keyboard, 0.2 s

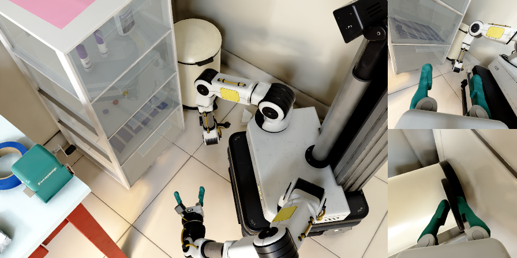R 12 1518 1005, -6 29 96, 3 96 -28, 10. L -58 1212 467, -11 17 98, 98 -14 14, 72. Camera 1559, -3 86 51, 100 4 0

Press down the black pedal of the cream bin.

R> d1 s5 e1 x10
